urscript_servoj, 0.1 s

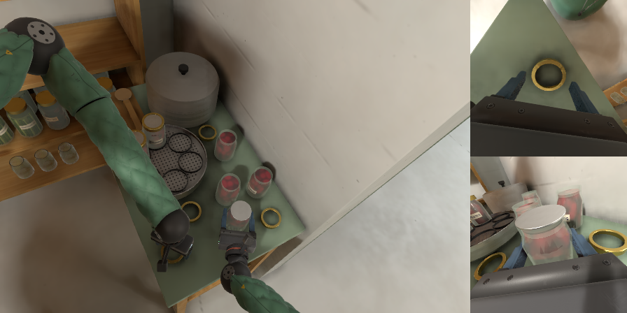R joints 71 42 -120 105 -53 -46 -50, 768 -89 882, 82 55 -17, 56 -83 0, 77. L joints 86 24 -123 116 69 -61 113, 555 -2 863, 0 0 -100, -24 97 0, 87. Torso joints 835. Base. Camera 374 -191 1811, 51 22 -83, 61 -78 16
servoj([1.2338, 0.7346, -2.0902, 1.8288, -0.9243, -0.8069, -0.8734]) # right
rq_move(77) # right
servoj([1.4991, 0.4133, -2.1454, 2.0256, 1.1988, -1.0712, 1.9738]) # left
rq_move(54) # left
set_torso([0.835])
set_base([0.000, 0.000, 0.0000])

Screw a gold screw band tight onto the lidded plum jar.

servoj([1.2332, 0.7354, -2.0895, 1.8293, -0.9271, -0.8081, -0.8722]) # right
rq_move(101) # right
servoj([1.4870, 0.4034, -2.1622, 2.0088, 1.1822, -1.0528, 1.9795]) # left
set_base([0.000, 0.000, 0.0004])
